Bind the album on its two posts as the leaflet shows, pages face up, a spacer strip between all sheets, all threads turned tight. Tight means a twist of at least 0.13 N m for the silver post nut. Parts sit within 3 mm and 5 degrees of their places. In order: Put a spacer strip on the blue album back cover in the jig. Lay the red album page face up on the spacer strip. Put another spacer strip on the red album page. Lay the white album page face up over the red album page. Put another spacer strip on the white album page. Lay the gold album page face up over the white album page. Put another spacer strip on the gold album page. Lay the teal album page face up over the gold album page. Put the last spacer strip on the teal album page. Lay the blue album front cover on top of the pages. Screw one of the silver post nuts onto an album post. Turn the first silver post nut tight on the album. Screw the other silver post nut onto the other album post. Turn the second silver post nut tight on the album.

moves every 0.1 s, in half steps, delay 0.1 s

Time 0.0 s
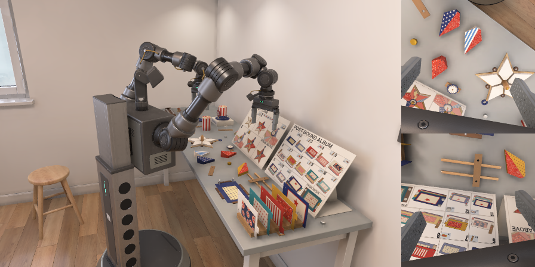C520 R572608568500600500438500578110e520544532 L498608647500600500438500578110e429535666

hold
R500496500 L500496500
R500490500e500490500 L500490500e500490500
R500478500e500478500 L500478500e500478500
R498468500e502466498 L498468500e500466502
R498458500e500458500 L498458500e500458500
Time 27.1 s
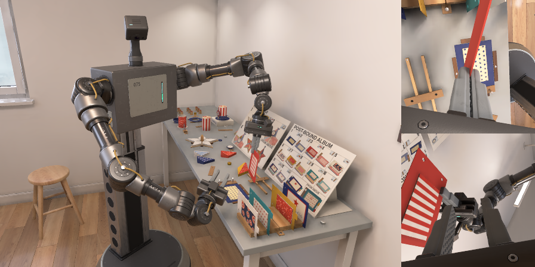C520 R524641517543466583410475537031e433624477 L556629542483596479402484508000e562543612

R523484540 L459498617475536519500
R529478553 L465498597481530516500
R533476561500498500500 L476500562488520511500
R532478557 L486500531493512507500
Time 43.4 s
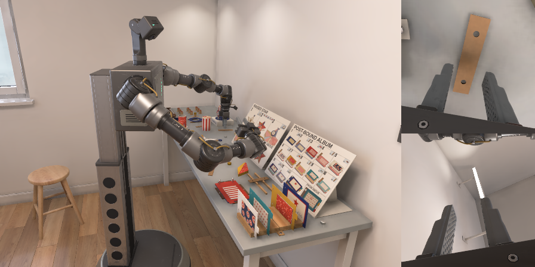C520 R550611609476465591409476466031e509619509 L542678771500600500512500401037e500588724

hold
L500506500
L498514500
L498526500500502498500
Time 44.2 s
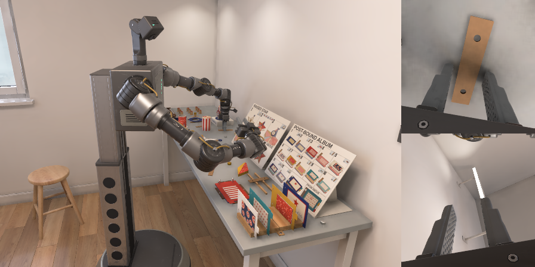C520 R550611609476466591409476467031e509619509 L542684772500600500511500401037e499593723

hold
L500500500
hold
hold
L500500500500500500463
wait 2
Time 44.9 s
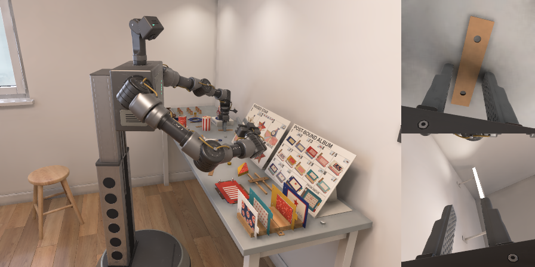C520 R550611609476465591409476466031e509619509 L542684772501600500511500401037e499594722

hold
hold
L500500500
L500488500
L500470500
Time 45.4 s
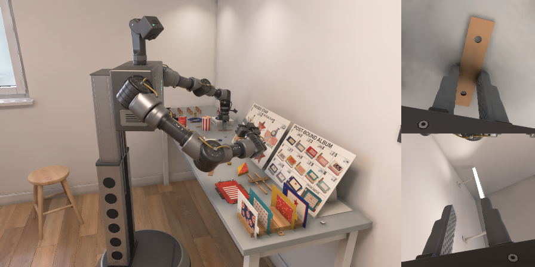C520 R550611609476465591409476466031e509619509 L542684772501600500511500401023e499594722

L500436500e502442520
L498404498e497414535
L497378496
L494368491
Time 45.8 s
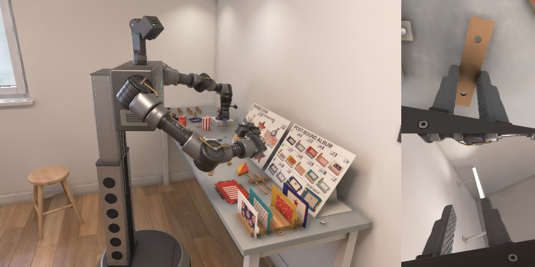C520 R550611609476465591409476466031e509619509 L542674772501600500511500401023e499584726

L481382475
L466402454
L449426431
L438446415
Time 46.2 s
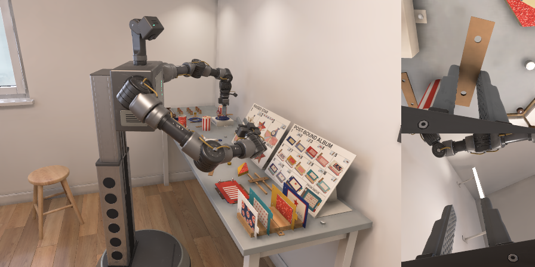C520 R550611609476465591409476466031e509620509 L539651768501600500511500401023e487564739

L431458404e405470546
L428462396e421474533
L425464391e431476524
L423466391
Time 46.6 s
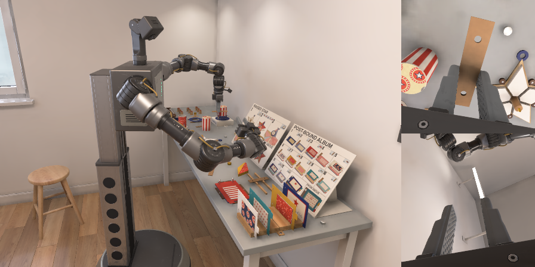C520 R550611609476465591409476466031e509620509 L527642750501600501511501401023e468557749

L429468402
L444476426e475492505
L463486450e490486500
L483494475
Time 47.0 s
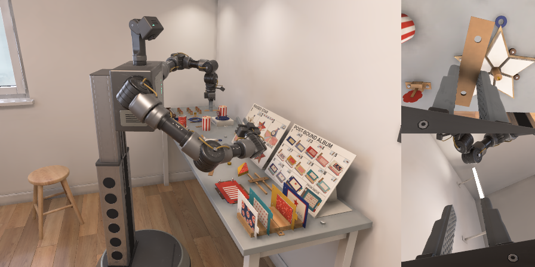C520 R550611609476465591409476466031e509620509 L514635732502600501511501401023e458556752

hold
hold
hold
hold
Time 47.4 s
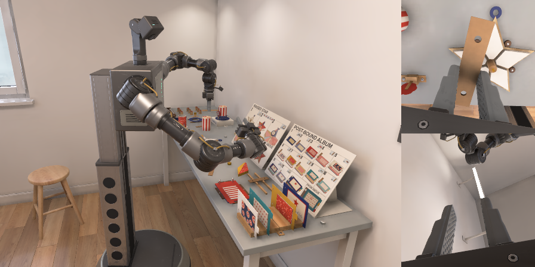C520 R550611609476465591409476466031e509619509 L512634729501600500511500401023e457555752

L500500498 B500500495
B500500486
B500500473
R501500496 L502498498 B500500461
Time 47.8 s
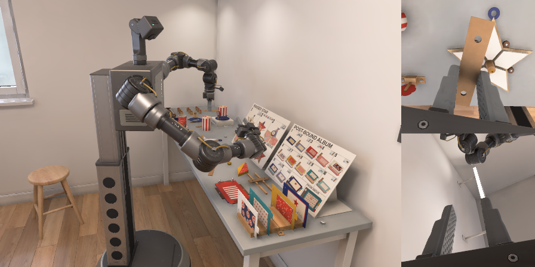C520 R550611608477466591408476468031e507619508 L513635728501600500509500400023e460555752

L503498495 B500500450
B500500440
R499500496 B500500433
B500500427
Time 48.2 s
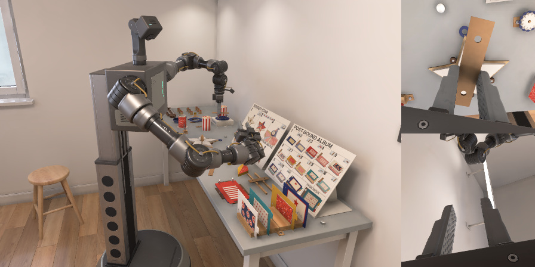C520 R551611589490465593405476481031e494619496 L531635713500600500496500400023e481554744

L500500498 B500500421
B500500419
R500500498 B500500419
B500500420
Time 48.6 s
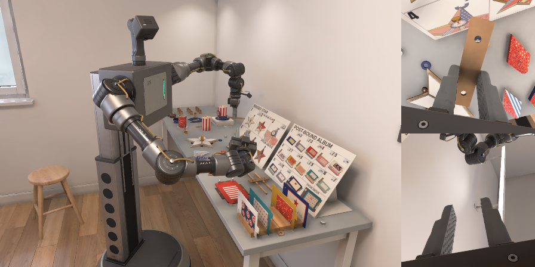C520 R546611559510466593403476502031e470619481 L554635684500600500474500403023e512554726

L500498500 B500500423
B500500428
B500500436
L498500502 B500500445
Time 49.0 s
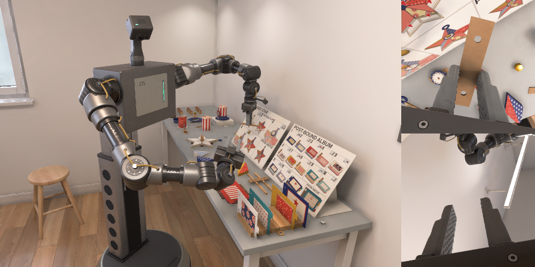C520 R534611531531465589406476524031e443619472 L570635651500600500453500412023e539554701

B500500454
B500500465
R501498504 B500500478
L499500504 B500500491
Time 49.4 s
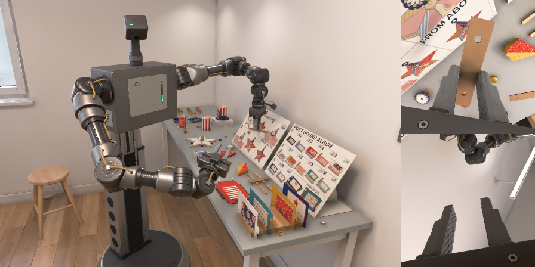C520 R524611515543465583410476536031e426619469 L576635629500600500441500419023e552554683

hold
R501500504
hold
hold
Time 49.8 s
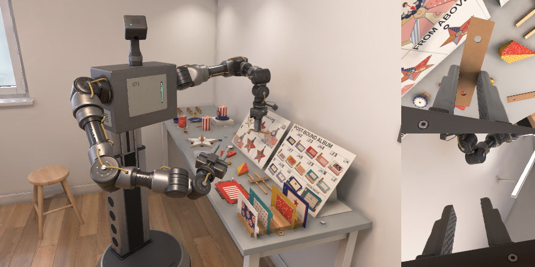C520 R523611514544466583411476538031e424619469 L576635627500600499440500420023e553555682

hold
L491508484500494500500
L479518466500486500500
L462532436500476500500
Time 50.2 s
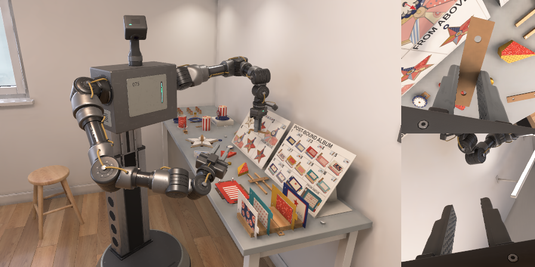C520 R523611514544465583411476538031e424619469 L576635627500600499441500419023e553554681

L449542412500466500500
L437550394500460500500
L437552390500458500500e544496385
L436552389498458500500
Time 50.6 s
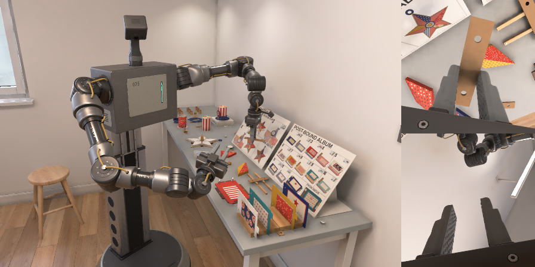C520 R523611514544465583411476538031e424619469 L567643612501600500459501409023e560554668

L439552390498458500500
L437552390498458500500
L435554391500458500500e517528364
Re500502500 L434554389498458500500e504534360
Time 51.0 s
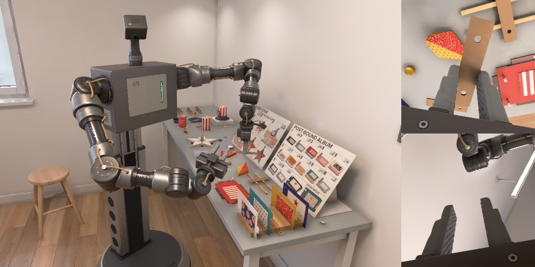C520 R523611514544465583411476538031e424619469 L555653590500600500486500401023e567556642

L433554393498458500500e495536366
Re500506498 L437558403500458500500e485550378
L445560413500462500500e479554390
L461558441500470500500
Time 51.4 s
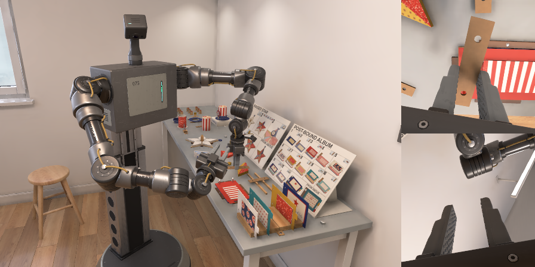C520 R523611514544465583411476538031e424619469 L542664569500600500515500401023e566563615

L476544462498478500500
L491526484
hold
hold
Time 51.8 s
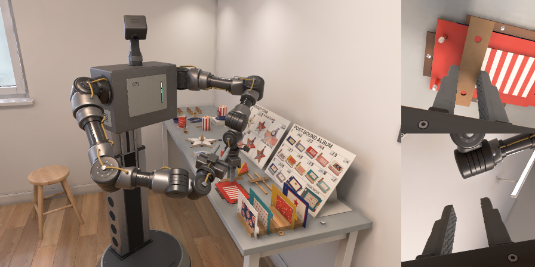C520 R523611514544465583411476538031e424619469 L536674560500600500531500405023e563572604

hold
hold
hold
L492500512
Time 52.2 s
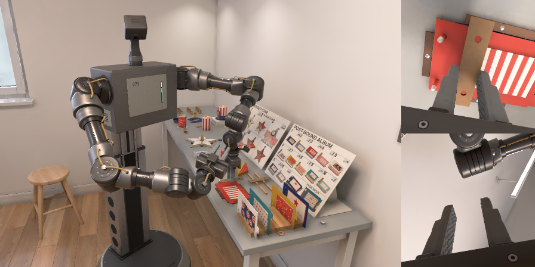C520 R523611514544465583411476538031e424619469 L536674560500600500531500405023e563572604

L482502522
L471506537
L466508542
L472510534
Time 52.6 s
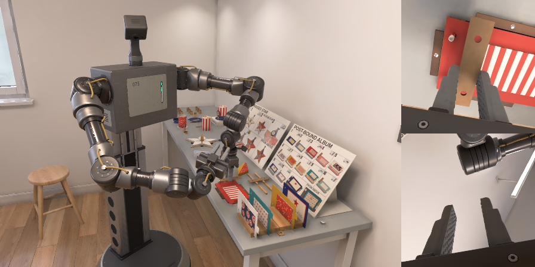C520 R523611514544465583411476538031e424619469 L533674564500600500530500405023e563573606

L486512519
L495514507
L498516502
L500516500
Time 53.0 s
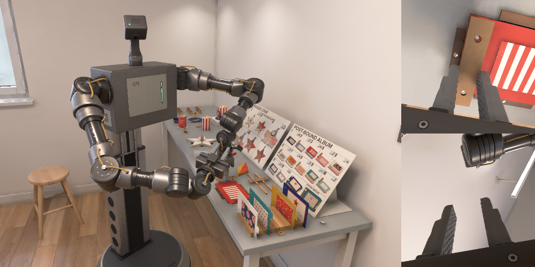C520 R523611514544465583411476538031e424619469 L530676569500600500530500405023e564575608

L500514500
L500508500
hold
hold
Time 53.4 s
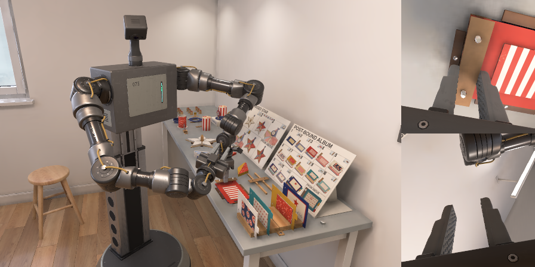C520 R523611514544465583411476538031e424619469 L529679569500600500531500405023e563577608

L500510500
L500518502
L500520502e494512493
L498514500e496504491
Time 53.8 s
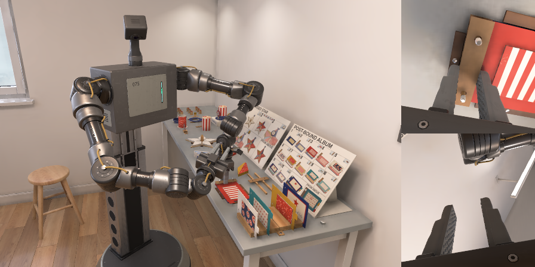C520 R523611514544465583411476538031e424619469 L530681569500600500530500405023e563579608

L498508498e499500494
Le500500498
hold
hold
L500500500500500500510
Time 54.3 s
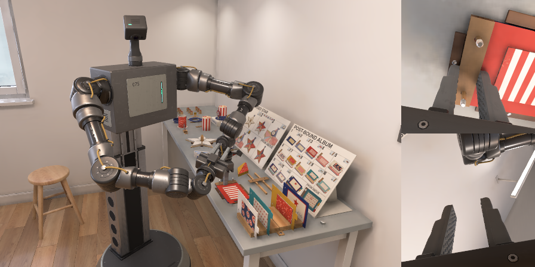C520 R523611514544465583411476538031e424619469 L529683569500600500531500405023e563579607

L500500500500500500509
hold
hold
R500502500 L500498500
R500520502 L500486500
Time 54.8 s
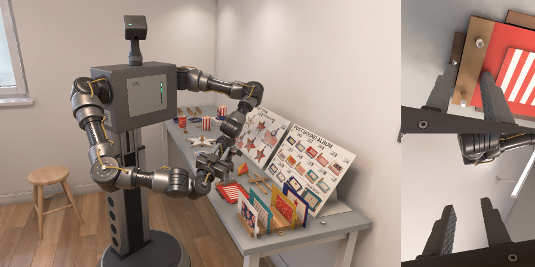C520 R523611514544465583411476538031e424619469 L529683569500600500530500405032e563579607

R503544505 L502468498500502500500
R506582507500498500500 L502436489502514500500
R506608509 L505410476502528500500
R506616509500498500500 L508390460502546502500
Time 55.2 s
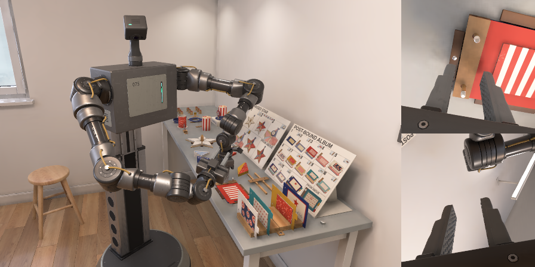C520 R524620515544465583410476537031e426620471 L530677568500600500528500404032e563575607

R506602509 L510382449502558502500
R504570507498498502500 L510386439500564502500
R501540506 L512398428500566500500e477414460
R500514502 L516428409502566500500e469436439
